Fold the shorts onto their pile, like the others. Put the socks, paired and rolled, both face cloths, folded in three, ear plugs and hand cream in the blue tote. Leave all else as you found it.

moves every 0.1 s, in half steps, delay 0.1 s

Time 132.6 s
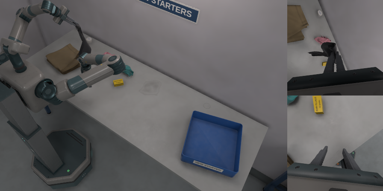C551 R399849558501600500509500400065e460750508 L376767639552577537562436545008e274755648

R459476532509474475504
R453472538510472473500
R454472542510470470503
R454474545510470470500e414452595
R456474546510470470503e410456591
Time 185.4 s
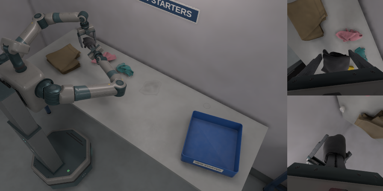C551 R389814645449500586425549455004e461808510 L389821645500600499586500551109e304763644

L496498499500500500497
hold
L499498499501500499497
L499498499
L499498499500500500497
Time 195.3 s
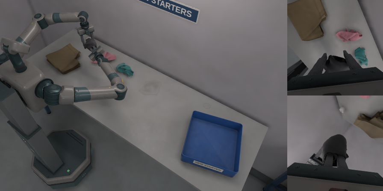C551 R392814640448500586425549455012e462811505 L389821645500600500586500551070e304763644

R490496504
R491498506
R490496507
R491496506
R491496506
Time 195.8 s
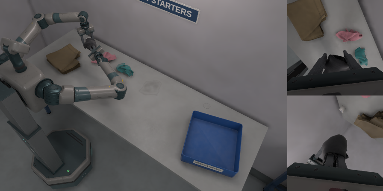C551 R391814642448500586425549455010e461811506 L389821645500600500586500551070e304763644

hold
hold
hold
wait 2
L497498497500500500490
L497498497500500500490
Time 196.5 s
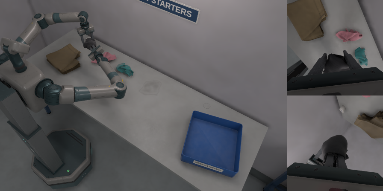C551 R390814642448500586425549455010e461810507 L389821645500600500586500551070e304763644

L497498497500500500490
L499498499500500500490
L499498499500500500490
L499498499500500500490
L499498499500500500490
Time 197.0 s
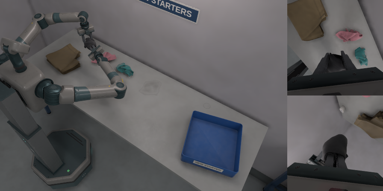C551 R390813642448500586425549455007e461810507 L389821645500600500586501551044e304763644

L499498499501500499490
L499498499501500499490
L499498496501500499490
L500498494500500500490
L500498494500500500490
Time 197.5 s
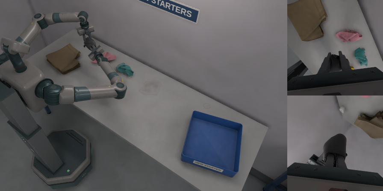C551 R391814642448500586425549455009e461810507 L388822646500600500586500551032e304763644

L500498494499500499490
L500498494499500499490
L500498494500500500491
L500498492500500500493
L500498492500500500495
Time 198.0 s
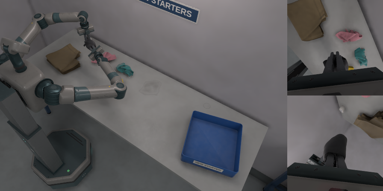C551 R390814642448500586426549455009e461811507 L388821646500600500586500552010e303763644

hold
hold
L499500493500502500500
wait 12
R496494501
R497494500
R500494497
R500494494
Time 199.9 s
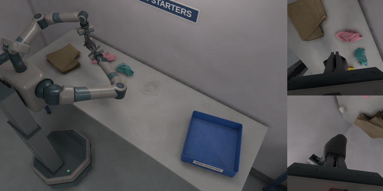C551 R390814642448500586426549455009e461811507 L388821646500600500586500552007e304763644

R501494493
R503494492
R504496490
R503496489
R503496489
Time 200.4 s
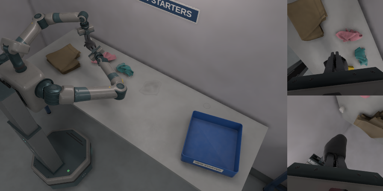C551 R391814640448500586426549455009e462811505 L389821645500600500586500551007e304763644

R500496489
R499496490
R499496490
hold
hold
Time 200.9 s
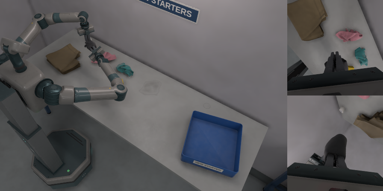C551 R392813639448500586425549455010e462812503 L389822645500600500586500551007e304763644

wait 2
R494498500
R494498503
R491498506
R490496507
R489496508
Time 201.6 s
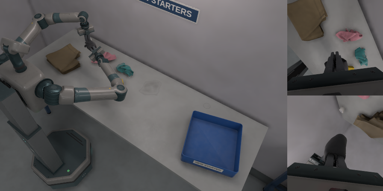C551 R392814639448500586425549455010e462812504 L389822645500600500586500551007e304763644

R489496508
R490496507
R491496506
hold
hold
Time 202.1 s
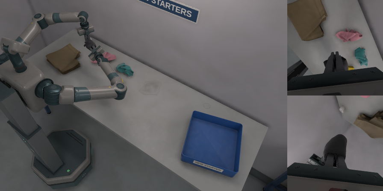C551 R391813641448500586425549455010e461811506 L389822645500600500586500551007e304763644

hold
hold
L500498497500500500540
L500498497500500500540
L499498496500500500540
L497498497500500500540
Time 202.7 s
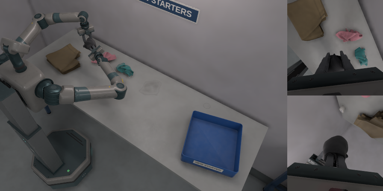C551 R391813641448500586425549455010e461811506 L389822645500600499586501551047e304763644

L497498497500500500540
L499498499500500500540
L499498499501500499540
L499498499501500499528
hold
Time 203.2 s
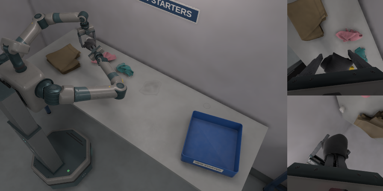C551 R391813641448500586425549455010e461810506 L389822645500600500586500551115e304763644

L496498499500500500500
hold
hold
L499498499
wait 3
R494498497497500506500 L504496487
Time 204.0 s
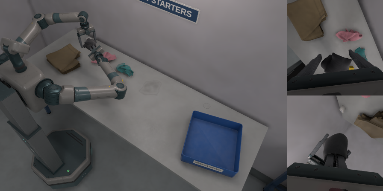C551 R391813641448500586425549455010e461810506 L389822645500600500586500551115e304763644

R494498497494502511500 L512496475500500500495
R494498497489502520500 L523494458
R496496499486502525500 L529492446500500500496
R496496499483500528500 L532492441
R496496499481500530500 L533492437500500500497e544488479
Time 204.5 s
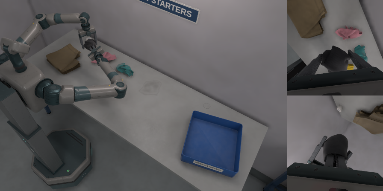C551 R391813641449500586420538453010e462808507 L393821639500600500586500551107e307763642

R497496497481500530500 L533492439e541490479
R497496497481500530500 L534490438500502500497
R497498497483500531500 L534490438
R496498499483500531500 L533490439
R496498499486500525500 L527494448
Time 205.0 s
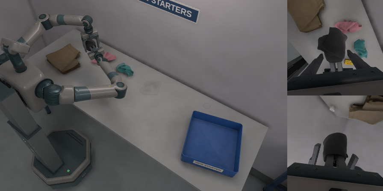C551 R391814641449500586415513449010e462809507 L400819627499600500586501551102e315761638

R496496499489500520500 L520494461
L510496476
hold
L499498496
hold
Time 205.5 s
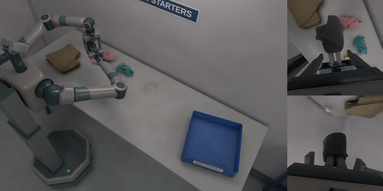C551 R391813641449500586414501449010e462810506 L403819620499600500586501551102e320760635

hold
L496498499500500500472
hold
hold
L497498500
L499498499500500500474
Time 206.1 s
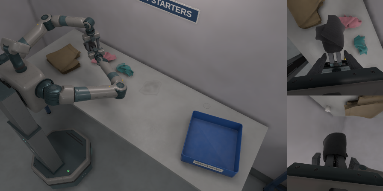C551 R391813641449500586414501449010e462810506 L403819620499600500586501551074e320760636

hold
hold
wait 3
R497496497
R499496493
R501498490
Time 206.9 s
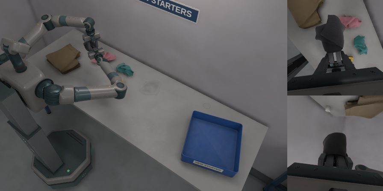C551 R391813641449500586414501449010e462810506 L404819620499600500586501551048e321760635

R502498487
R503498486
R503498486
R503498486
R503498486
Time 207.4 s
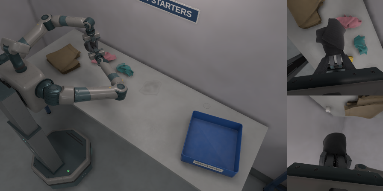C551 R392813639449500586414501449010e462810504 L404819620499600500586501551048e321760635

R503496486
R503496486
R503496486
R503496486
R503498486
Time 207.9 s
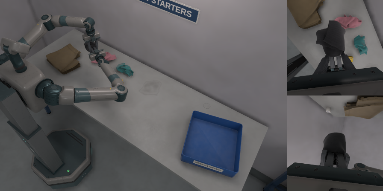C551 R394813636449500586414501449010e463811501 L404819620499600500586501551048e321760635

R503498486
R504498484
R504496484
R504496484
R503496486
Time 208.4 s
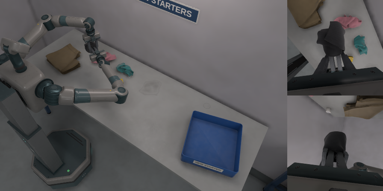C551 R395813634449500586414501449010e464812498 L404819620499600500586501551048e321760635

R501498490
R500498492
hold
hold
hold
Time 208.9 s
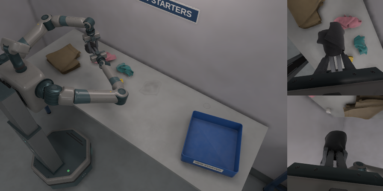C551 R396813632449500586414501449010e464813496 L404819620499600500586501551048e321760635

hold
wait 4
R496498499500500500495
R496498499500500500495
hold
hold
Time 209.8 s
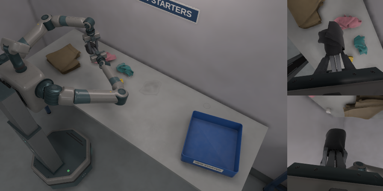C551 R396813632449500586414501449004e464813495 L404819620499600500586501551048e321760635

hold
R496496499500500500490
hold
hold
hold
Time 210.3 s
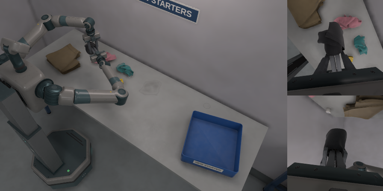C551 R396813632449500586414500449004e464813495 L404819620499600500586501551048e321760635

hold
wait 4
L497498497501500499540
L499498496501500499540
L491502508500500497540
L483506522499500499533
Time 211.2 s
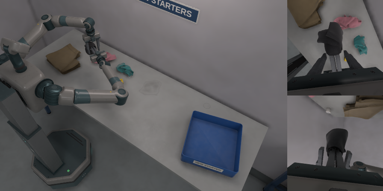C551 R396813632449500586414500449004e464813495 L404819620500600500586500551088e320760635

L477508537
L473510544
L471510545
L471510545501498499500
L471510545
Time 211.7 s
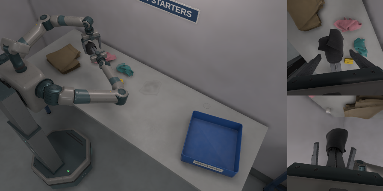C551 R396813632449500586414500449004e464813495 L400821627500600499586500551121e315763639

L473510544e476506513
L476508538
L480506528
hold
L493500507
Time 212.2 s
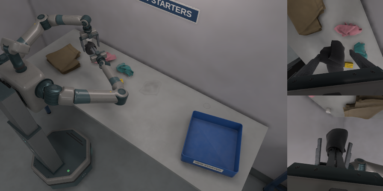C551 R396813632449500586414500449004e464813495 L396823635501600500586499551121e310763641

hold
L497498500
hold
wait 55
R496498499504500493500 L496500499
R496498499507500484500
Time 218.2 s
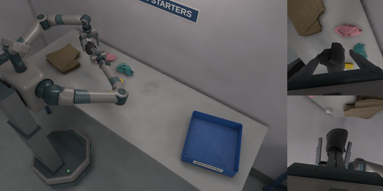C551 R396813632449500586414500449004e464813495 L395823636501600500586499551121e310764641

R496498499513500476500 L496502499
R497496500517500469500 L496504499
R497498500520500466500 L496506499
R497498500521500465500
R496498499521500465500 L496504499
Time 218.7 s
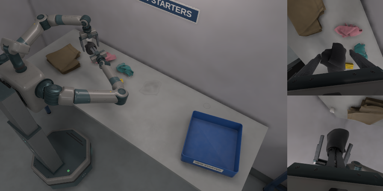C551 R396813632449500586415518450004e464813495 L395824636501600500586499551121e309764642

R496498499522500462500 L496504499
R496496499522500462500 L496504499
R496496499522500462500 L496504499500502500500
R496496499521500465500 L496504499
R496496499521502465500 L497504497
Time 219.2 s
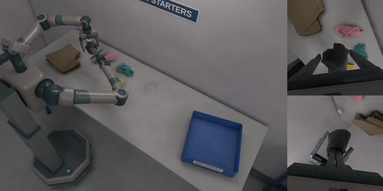C551 R397813632449500586425549455004e463815495 L394825636501600500586500551121e309765642

R494498497521502465500 L497504497
R494496497522500462500 L496504499
R494498497522500462500 L496506499
R494496500520500463500 L496504499
R494498500519500470500 L496504499
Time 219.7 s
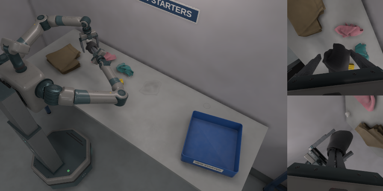C551 R397813632449500586439570464004e463816495 L394827636500600500586500551121e309766642

R493496499514500477500 L496502499
R494498497509500486500
hold
hold
hold
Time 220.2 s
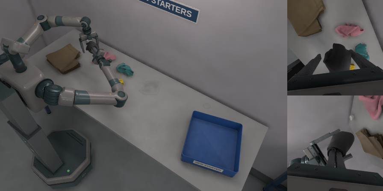C551 R397814632449500586450582471004e462818495 L394827636500600500586500551121e309766642

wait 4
L499498499500500500495
hold
L497498497500500500495
hold
L496498499500500500495
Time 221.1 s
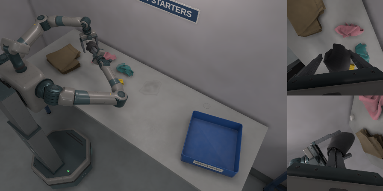C551 R397814632449500586451582471004e462818495 L394827636500600500586500551110e309766642

hold
L497498500500500500495
hold
L499498499500500500495
hold
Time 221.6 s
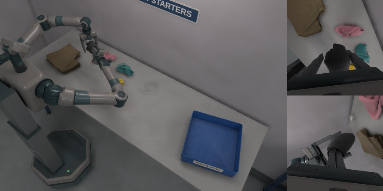C551 R397814632449500586451582471004e462818495 L394827636500600500586500551100e309766642

L497498497500500500495
hold
L496498499500500500495
L497498500
L497498500500500500495
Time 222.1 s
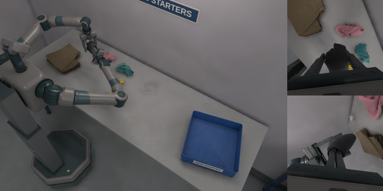C551 R397814632449500586451582471004e462818495 L394827636500600500586500551085e309766642

hold
L497498497500500500495
hold
L497498497500500500495
hold
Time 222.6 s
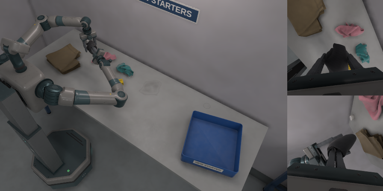C551 R397814632449500586451582471004e462818495 L394827636500600500586500551076e309766642

L499498499500500500495
hold
L497498500501500499495
hold
L496498499500500500497
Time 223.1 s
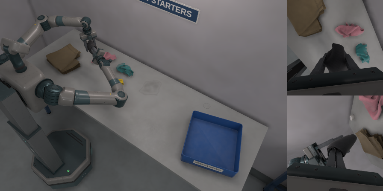C551 R397814632449500586451582471004e462818495 L394827636500600500586500551061e309766642

L497498497500500500500
L497498497500500500495
hold
L497498497500500500495
hold
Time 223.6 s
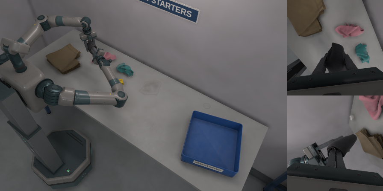C551 R397814632449500586451582471004e462819495 L394827636500600500586500551054e309766642

L496498499500500500495
hold
L496498499500502500495
hold
L497498497500502500495
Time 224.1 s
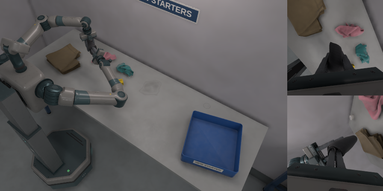C551 R396814631449500586451582470004e462819495 L394827636500600500586500551042e309766642

hold
L496498496500500500495
hold
L496498496501500499495
hold
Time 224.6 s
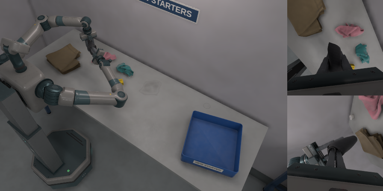C551 R396814631449500586451582470004e462819495 L394827636500600500586500551035e309766642

hold
hold
L496498496500502500495
hold
L497498494500502500495
